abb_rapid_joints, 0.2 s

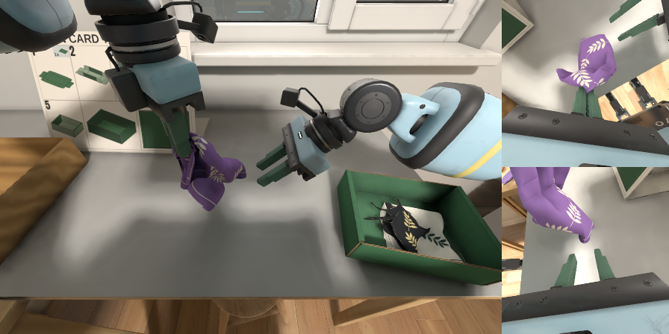R joints 119 40 -76 109 105 -60 -26, 506 -27 861, 0 70 -72, 100 0 1, 34. L joints 150 30 -85 103 115 -100 29, 462 103 966, -1 -2 -100, -74 -67 2, 2. Torso joints 246. Base. Head 0 46. Camera 243 0 1147, 70 0 -72, 0 -100 0
T_ROB_R: MoveAbsJ [119.5,39.6,-76.2,108.6,105.1,-59.5,-25.5], vmax, fine, tool0;
T_ROB_R: g_MoveTo 33.7;
T_ROB_L: MoveAbsJ [149.9,29.8,-85.1,103.3,114.7,-100.1,28.9], vmax, fine, tool0;
T_ROB_L: g_MoveTo 1.8;
Set_torso [246.2];
Set_base [0.0,0.0,0.0];
Set_head [-0.1,45.8];

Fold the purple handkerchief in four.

T_ROB_R: MoveAbsJ [117.2,39.4,-75.1,108.7,105.3,-56.4,-26.6], vmax, fine, tool0;
T_ROB_L: g_MoveTo 0.0;
Set_base [0.0,-0.1,0.0];
